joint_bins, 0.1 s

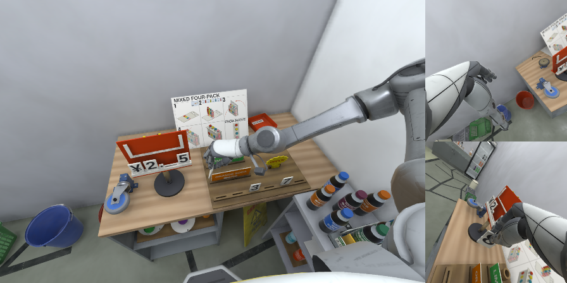R joints 75 67 -113 119 -51 -9 122, 483 -95 1073, 16 25 -95, 37 88 30, 0, tips 17 43 136, 25 58 137, 7 59 136, -11 58 131. L joints -4 83 50 126 92 -100 30, 419 529 1415, 0 0 -100, -100 0 0, 104, tips 9 10 133, 25 -112 135, 7 -113 135, -11 -113 131. Torso joints 911. Base. Head -12 48. Camera 131 -16 1608, 65 -14 -75, -21 -98 0

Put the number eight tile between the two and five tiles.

140 112 113 141 158 85 122 0 128 128 128 128 128 128 128 128 128 128 128 128 128 128 128 128 128 128 128 255 128 128 128 128 128 128 128 128 128 128 128 128 128 128 128 128 128 128
